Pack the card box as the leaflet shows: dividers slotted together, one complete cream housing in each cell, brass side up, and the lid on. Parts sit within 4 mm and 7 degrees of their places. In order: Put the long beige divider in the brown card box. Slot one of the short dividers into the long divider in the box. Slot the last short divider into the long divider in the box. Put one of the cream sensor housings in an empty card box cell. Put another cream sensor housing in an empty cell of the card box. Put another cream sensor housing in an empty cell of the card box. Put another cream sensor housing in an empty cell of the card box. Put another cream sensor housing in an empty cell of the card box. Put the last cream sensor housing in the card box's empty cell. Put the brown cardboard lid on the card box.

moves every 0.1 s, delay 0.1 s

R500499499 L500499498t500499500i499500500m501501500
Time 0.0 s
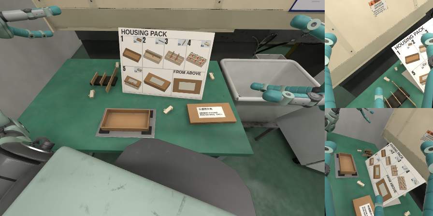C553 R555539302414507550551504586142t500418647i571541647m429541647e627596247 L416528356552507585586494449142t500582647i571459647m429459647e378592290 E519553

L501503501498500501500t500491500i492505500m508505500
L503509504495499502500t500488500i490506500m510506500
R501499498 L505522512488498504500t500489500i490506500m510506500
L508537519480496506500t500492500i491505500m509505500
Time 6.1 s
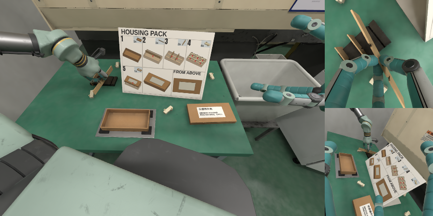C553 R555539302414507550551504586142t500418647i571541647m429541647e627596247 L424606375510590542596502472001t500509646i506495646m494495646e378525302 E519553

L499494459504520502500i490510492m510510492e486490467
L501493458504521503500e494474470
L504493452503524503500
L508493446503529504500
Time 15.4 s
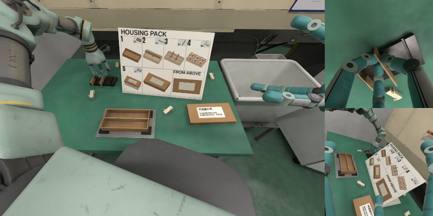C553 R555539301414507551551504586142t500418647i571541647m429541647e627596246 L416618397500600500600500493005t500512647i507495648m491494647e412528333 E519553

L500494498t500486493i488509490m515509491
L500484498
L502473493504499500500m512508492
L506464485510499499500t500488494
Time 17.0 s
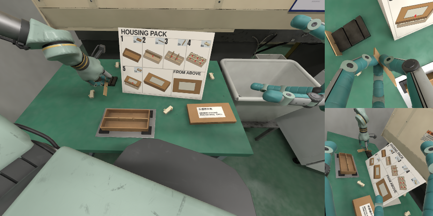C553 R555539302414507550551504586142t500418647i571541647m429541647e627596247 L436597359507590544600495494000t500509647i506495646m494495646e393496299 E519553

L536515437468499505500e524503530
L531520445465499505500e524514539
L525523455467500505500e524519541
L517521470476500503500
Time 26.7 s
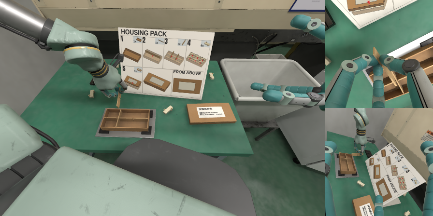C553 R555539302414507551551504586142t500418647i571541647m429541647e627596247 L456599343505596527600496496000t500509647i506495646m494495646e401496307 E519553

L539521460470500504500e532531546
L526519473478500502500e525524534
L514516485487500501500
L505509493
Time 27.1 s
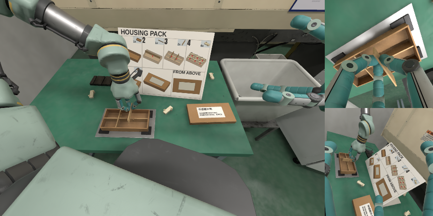C553 R555539302414507551551504586142t500418647i571541647m429541647e627596246 L468606329499600496600501497000t500509647i506495646m494495646e412504322 E519553

hold
hold
hold
hold
hold
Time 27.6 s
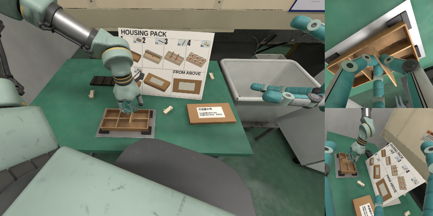C553 R555539302414507551551504586142t500418647i571541647m429541647e627596246 L469608328499600493600500497000t500509647i506495646m494495646e414506325 E519553

hold
L500499500
L499499500
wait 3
L499500499500499496500
L498501499499498493500
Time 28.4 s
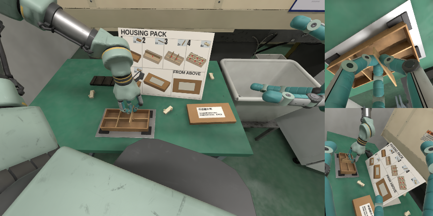C553 R555539302414507551551504586142t500418647i571541647m429541647e627596246 L468608328499600493600500497000t500509647i506495646m494495646e413506324 E519553

L498503499499498493500
L498505499
L499506499500500498500
L500506499
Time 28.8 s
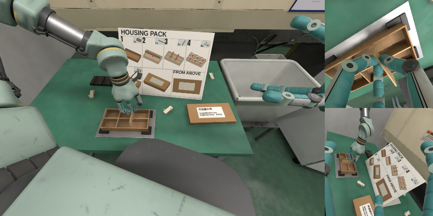C553 R555539302414507550551504586142t500418647i571541647m429541647e627596246 L468609329506599492600494499000t500509647i506495646m494495646e408509323 E519553

L500504500
L500502501501500500500
L499502500504500500500
L499503498506500500500
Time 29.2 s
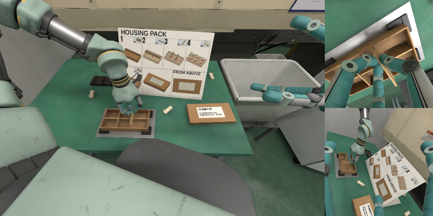C553 R555539302414507551551504586142t500418647i571541647m429541647e627596246 L468611329507599492600493499000t500509647i506495646m494495646e408511324 E519553

L500507497506500500500
L500511497505500500500
L500513497
L500512498
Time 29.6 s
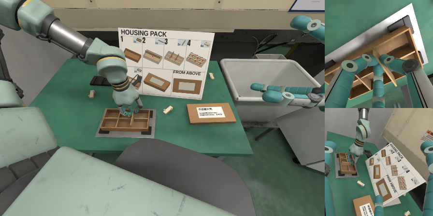C553 R555539302414507551551504586142t500418647i571541647m429541647e627596247 L468614329507600498600493498000t500509647i506495646m494495646e409511325 E519553

L500508499
L499504499t500492496i491506494m509507494
L499500499t500497498i497502498m503502498
L499498499t500501500i501500500m499500500
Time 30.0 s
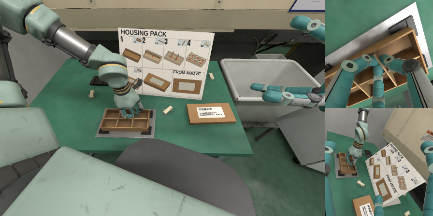C553 R555539302414507551551504586142t500418647i571541647m429541647e627596246 L468617328507600499600493498000t500509647i506495646m494495646e411513327 E519553

Lt500502500i502499500m498499500
Lt500503500i503498500m497498500
Lt500503500i504498500m497498500
hold
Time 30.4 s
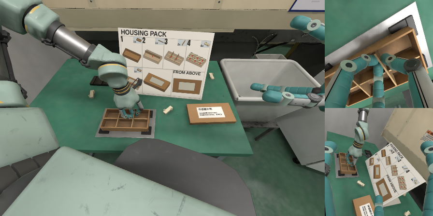C553 R555539302414507551551504586142t500418647i571541647m429541647e627596246 L468617328507600499600493498005t500512647i507494646m492494646e410512326 E519553

Li505498501m498498500
Li505498501m498499500
L499493500500499500500i506497502
L498483502501498500500m497499500
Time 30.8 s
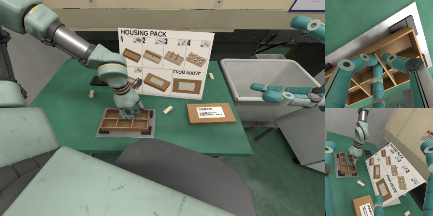C553 R555539302414507551551504586142t500418647i571541647m429541647e627596247 L468617329507600499600493498008t500514647i508494645m491493645e410512326 E519553

L494476507504493500500t500508500i514493502m491496501
L488476515509485500500t500509500i511495501m491496501
L481482523514476500500i507497500
L474488530518468499500i502500500
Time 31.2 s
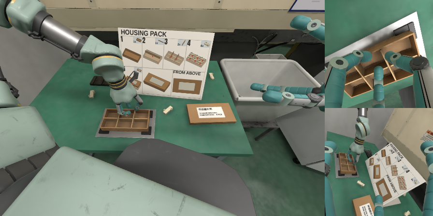C553 R555539302414507550551504586142t500418647i571541647m429541647e627596246 L466610332506600506599493508028t500522647i520488647m483489646e407509322 E519553

L469492534520464497500m498499500
L466494534520462495500
L464495532519462493500m499500500
L462496529518462491500
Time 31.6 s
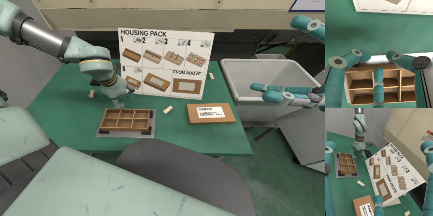C553 R555539302414507550551504586142t500418647i571541647m429541647e627596246 L456607344503596529588484545031t500523647i521488647m480488646e398510317 E519553

L461497526516463490500
L459498524515464489500
L458499521513464488500
L456501519512464488500
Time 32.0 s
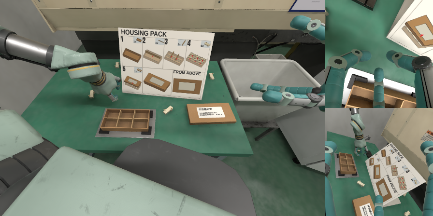C553 R555539302414507550551504586142t500418647i571541647m429541647e627596247 L442607354497589546558464573031t500523647i520488647m480488646e386519310 E519553

L455501515511465487500
L453502513510465487500e466550468
L451502510509466486500e468561463
L449503507508466486500
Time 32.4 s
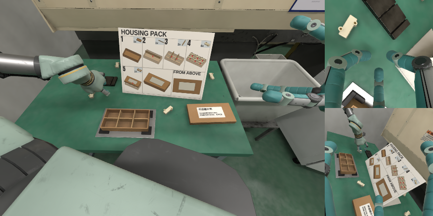C553 R555539302414507550551504586142t500418647i571541647m429541647e627596247 L427607360490583554518448583031t500523647i520488647m480488646e374533300 E519553

L453506504506468487500
L459510501504472489500e490570470
L468512499502479492500e496534481
L479512498501487496500e497509489
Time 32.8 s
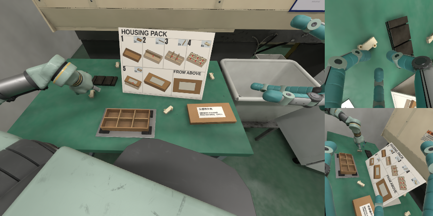C553 R555539302414507550551504586142t500418647i571541647m429541647e628596247 L412610362483582555480443580031t500523647i520488647m480488646e367561287 E519553

L490509498e498498496
Le499495500
hold
L500499498
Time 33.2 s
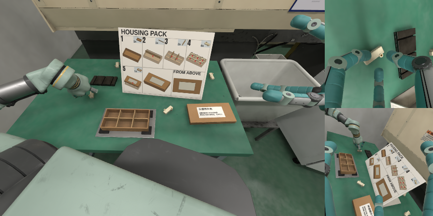C553 R555539302414507551551504586142t500418647i571541647m429541647e627596247 L408613362481582554472443577031t500523647i520488647m480488646e366564284 E519553

hold
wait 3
L500497498
hold
hold
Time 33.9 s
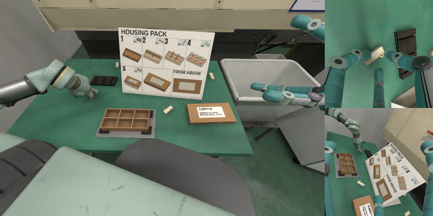C553 R555539302414507551551504586142t500418647i571541647m429541647e627596247 L408613362481582554472443577031t500523647i520488647m480488646e366564284 E519553

hold
L500503498e500494502
L501508498e500492503
L500514499e500487505
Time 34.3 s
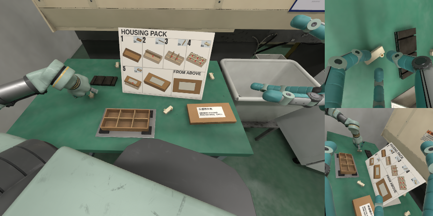C553 R555539302414507551551504586142t500418647i571541647m429541647e627596247 L408614361481582554472443577031t500523647i520488647m480488646e366564284 E519553

L500517499e500482507
L499516499e501482508
L500513498t500495500i496502500m503502500e501483508
L501508499t500489500i490506500m510506500e502488508
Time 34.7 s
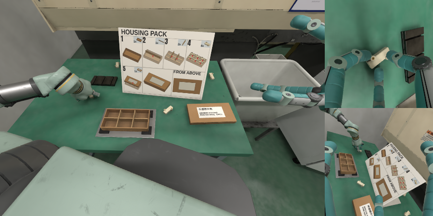C553 R555539302414507551551504586142t500418647i571541647m429541647e627596247 L407619361481582554473443577031t500523647i520488647m480488646e366559285 E519553

L501505499t500495498i495503498m505503498e501491506
L501502499t500497500i497501500m502501500e501494505
Lt500497499i496501499m504501499e500495504
L500500498t500492497i489504496m510504496
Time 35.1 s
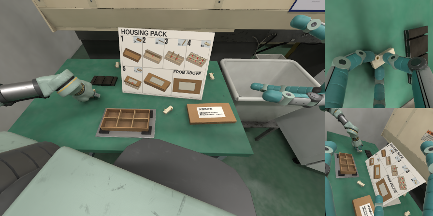C553 R555539302414507551551504586142t500418647i571541647m429541647e627596247 L408621362481582554472443577019t500516646i516493646m484492646e366556287 E519553

Lt500488494i483507492m516507492
Lt500489494i482508490m518508490
Lt500492496
L501492498499502500500t500495498i482506490m517506491
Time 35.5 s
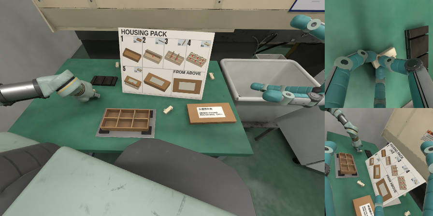C553 R555539302414507551551504586142t500418647i571541647m429541647e627596247 L408622361481582554472443577010t500507643i515495646m486495646e366556287 E519553

L503481495498505501500i481506490
L508475491495512502500
L514475485491521504500
L519480480488529504500m518504492
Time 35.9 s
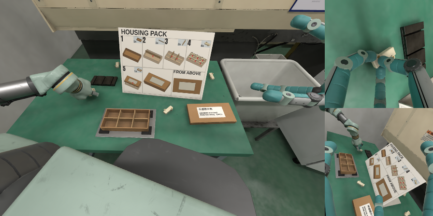C553 R555539302414507550551504586142t500418647i571541647m429541647e627596247 L409617360484584552480445581009t500507643i515495646m486496645e365557285 E519553

L521483478487534504500m518504491
L523484477488537503500t500497499i480505490
L523486476489539503500i481505490
L523487476491539502500m518503491
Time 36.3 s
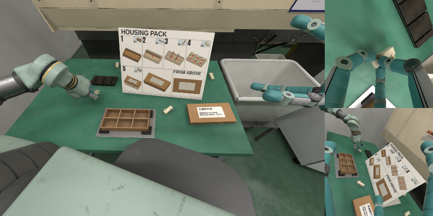C553 R555539302414507550551504586142t500418647i571541647m429541647e627596247 L417611352499590543516458589009t500506643i515495646m486496646e364560282 E519553

L523488476493540501500
L523489476495540499500t500498499i480505490
L524490475496540498500i480504490m519503491
L523492475498540497500
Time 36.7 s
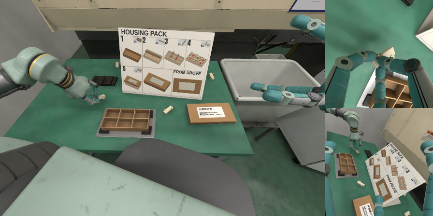C553 R555539302414507550551504586142t500418647i571541647m429541647e627596247 L425608344515593532555465576009t500506643i515495646m486495646e364561279 E519553

L523493476499540496500
L523495476501539495500m519503490
L523496476502539493500t500496497i482507490m516506491
L522498477504536493500
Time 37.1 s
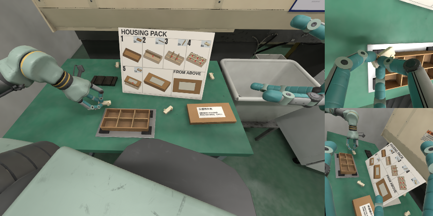C553 R555539302414507550551504586142t500418647i571541647m429541647e627596247 L433606336532593520582463544009t500506643i515495646m486495646e364563278 E519553

L519502480504532493500t500496498
L514506485504524494500
L509509491503515496500i482506491m516504492
L504508495
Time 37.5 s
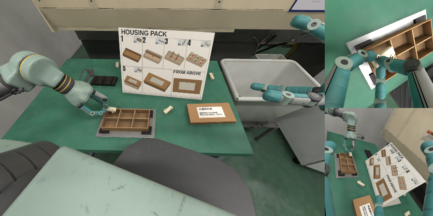C553 R555539302414507551551504586142t500418647i571541647m429541647e627596247 L440607330544589511589455512008t500506643i515495646m486496645e363565276 E519553

hold
hold
hold
hold
L501499499501499504500
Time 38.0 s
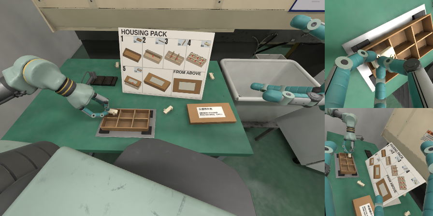C553 R555539302414507551551504586142t500418647i571541647m429541647e627596247 L440609329545589510588454508008t500506643i515495646m486496645e363566275 E519553

L503499498502498510500
L506500498502497516500i482506490
L508502498502498520500
L509504498502498523500
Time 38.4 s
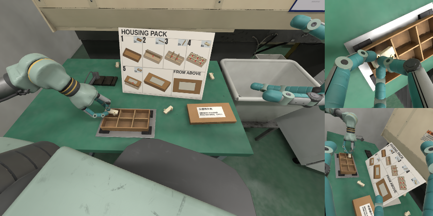C553 R555539302414507551551504586142t500418647i571541647m429541647e628596247 L441610329534593512593464509008t500506643i515495646m486496645e364562279 E519553

L509505498502499524500
L510505499501500524500
L510505500500500522500t500497498i486504493m512503494e543440563
L508504500500500516500t500499499i495502498m504501498e541454549
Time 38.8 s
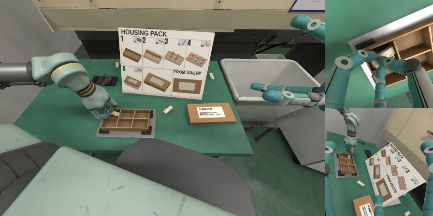C553 R555539302414507551551504586142t500418647i571541647m429541647e627596247 L443612329508599514599491510008t500506643i515495646m486496645e371544298 E519553

L505503500500500510500t500501500i501500500m499500500e529471531
L502501499500500505500t500502500i502499500m498499500e516488516
Lt500504501i502498500m497498500
Lt500505501i503498500m497498500
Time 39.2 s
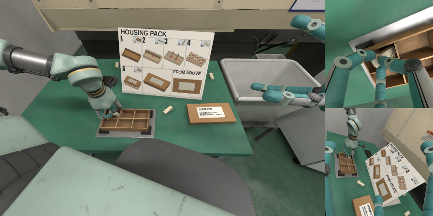C553 R555539302414507551551504586142t500418647i571541647m429541647e627596247 L445613329495599514599503510012t500507642i517494647m484495646e381532310 E519553

Lt500510502i503496499m497496500
Lt500510503i501497500m499496501
Lt500508503i500497500
Lt500505502m500498501
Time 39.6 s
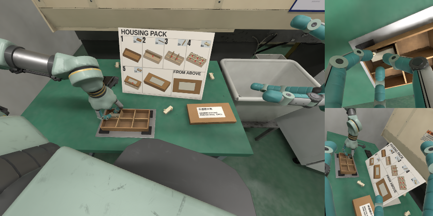C553 R555539302414507551551504586142t500418647i571541647m429541647e627596247 L445614329495599514599504510024t500517645i520491646m481491646e382532311 E519553

L500499499i499499500m500498500
hold
Lt500501500
hold
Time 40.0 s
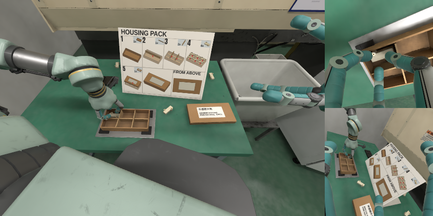C553 R555539302414507551551504586142t500418647i571541647m429541647e627596247 L445614329495599514599504510026t500521646i519490646m482489646e382532311 E519553

L500498499
L498491500501499499500
L495483502502498497500t500502500i502499500m498499500
L484478509505495490500
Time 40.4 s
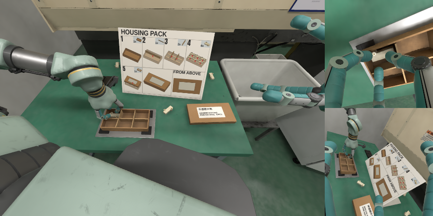C553 R555539302414507551551504586142t500418647i571541647m429541647e627596247 L444612330495599514599503510027t500521646i519489646m482489646e382532311 E519553

L473479517507492483500
L465488526510489476500
L461497531511486473500e468597424
L460505537511483473500e484588434
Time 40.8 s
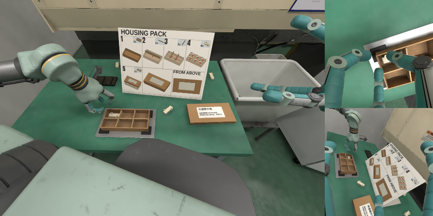C553 R555539302414507550551504586142t500418647i571541647m429541647e627596247 L437606336514596523596482519031t500523646i521488646m480488646e368548293 E519553

L461510543511478473500
L468513549511474475500
L479512554510470478500
L489510558507467481500
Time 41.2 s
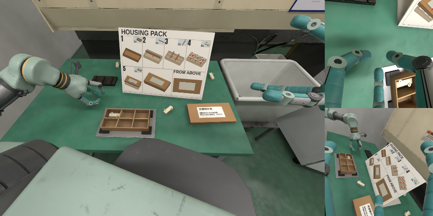C553 R555539302414507550551504586142t500418647i571541647m429541647e628596247 L425610352534585541578450538031t500523646i521488646m480488646e365575273 E519553

L497506563503466483500e513513531
L502502563499468485500e514502543
L504498558496472487500e514493547
L503495552494476489500e514489546
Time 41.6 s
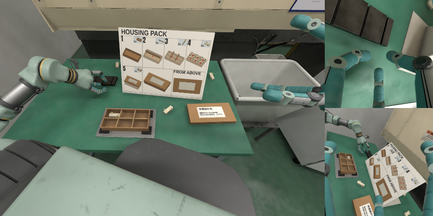C553 R555539302414507551551504586142t500418647i571541647m429541647e628596247 L424612373532577555548437561031t500523646i521488646m480488646e369581280 E519553

L502494548493478491500e518495545
L502494546493480493500
L503494545492480495500
L504494546492480496500
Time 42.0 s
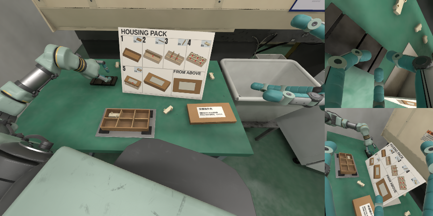C553 R555539302414507551551504586142t500418647i571541647m429541647e627596247 L424611390527579556524439575031t500523646i521488646m480488646e375580295 E519553

L506494551492478499500
L507494556491476502500
L510495560491474505500
L511497561492473508500e566476564
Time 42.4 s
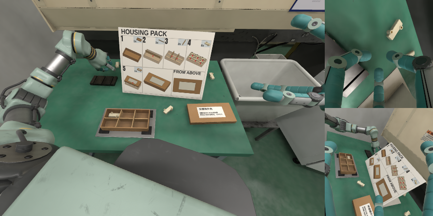C553 R555539302414507551551504586142t500418647i571541647m429541647e628596247 L425611408514584552503447585031t500523646i521488646m480488646e388582312 E519553

L510500551494476509500e560472553
L506503537496482508500e547475537
L502503520499489505500e528484521
L500503508500495503500
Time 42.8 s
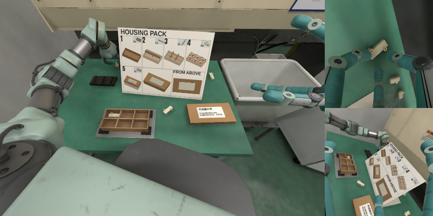C553 R555539301414507551551504586142t500418647i571541647m429541647e627596246 L428612424494589546485454587031t500523646i521488646m480488646e407574330 E519553

hold
hold
hold
hold
hold
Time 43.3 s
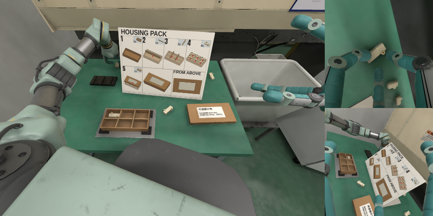C553 R555539301414507551551504586142t500418647i571541647m429541647e627596246 L428613426491588546483453587031t500523646i521488646m480488646e410572332 E519553

L500503498
L500508499
L499514499e502502500
L500517499e501501500
L499516498
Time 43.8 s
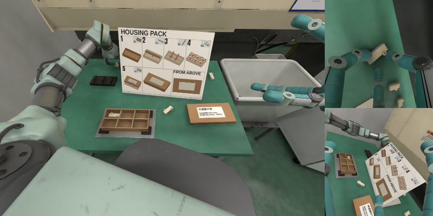C553 R555539301414507551551504586142t500418647i571541647m429541647e627596246 L428616426491588546483453587031t500523646i521488646m480488646e410573332 E519553

L500513498t500496500i496502500m503502500
L500509498t500489500i490506500m510506500e502500501
L500506499t500497499i496502499m504502499e502497502
L500502499t500498500i500499500m501500500
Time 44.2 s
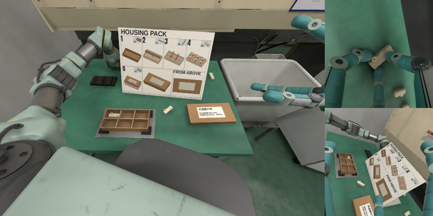C553 R555539301414507551551504586142t500418647i571541647m429541647e627596246 L428621426491588546483453587024t500519647i518490647m482490647e410573332 E519553

Lt500499500i498500500m502500500
Lt500493498i491503497m508503497
Lt500488496i485507494m514507494
Lt500488494i482508491m517508491
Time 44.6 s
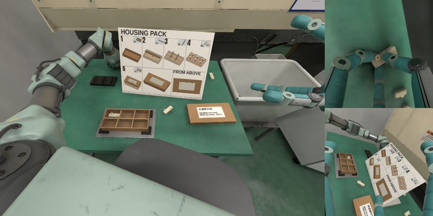C553 R555539302414507551551504586142t500418647i571541647m429541647e627596247 L428621426491588546483453587017t500515646i516493646m485493646e409572332 E519553

hold
L500497497
L499490494500502500500t500494497i483507491e494493498
L498483483502508499500m517507491e476491489
